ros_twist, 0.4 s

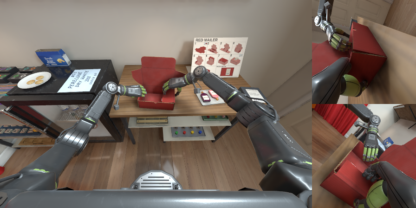R 595 -95 888, 16 19 -97, 7 98 20, 60, tips 15 10 124, 21 84 125, 4 84 126, -12 85 122, -27 86 109. L 621 112 844, 58 -17 -80, 7 98 -16, 4, tips 14 -49 121, 20 -66 125, 4 -69 124, -12 -71 122, -28 -74 110. Base. Head 0 50. Camera 96 -1 1378, 64 0 -77, 0 -100 0

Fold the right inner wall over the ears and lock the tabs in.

right_twist: {linear: {x: 0.011, y: -0.024, z: -0.046}, angular: {x: -0.27, y: -0.29, z: -0.07}}
right_gripper: {position: 0.048}
right_thumb: {thumb_x: 0.000, thumb_y: 0.008, thumb_z: 0.000}
right_index: {index_x: 0.000, index_y: -0.001, index_z: 0.000}
right_middle: {middle_x: 0.000, middle_y: -0.004, middle_z: -0.001}
right_ring: {ring_x: 0.000, ring_y: -0.015, ring_z: 0.000}
right_little: {little_x: 0.001, little_y: -0.013, little_z: 0.000}
left_twist: {linear: {x: 0.000, y: 0.000, z: 0.000}, angular: {x: 0.00, y: 0.00, z: 0.00}}
left_gripper: {position: 0.000}
left_thumb: {thumb_x: 0.000, thumb_y: 0.000, thumb_z: 0.000}
left_index: {index_x: 0.000, index_y: 0.000, index_z: 0.000}
left_middle: {middle_x: 0.000, middle_y: 0.000, middle_z: 0.000}
left_ring: {ring_x: 0.000, ring_y: 0.000, ring_z: 0.000}
left_little: {little_x: 0.000, little_y: 0.000, little_z: 0.000}
cmd_vel: {linear: {x: 0.000, y: 0.000}, angular: {z: 0.000}}
head: {pan: 0.00, tilt: 0.00}
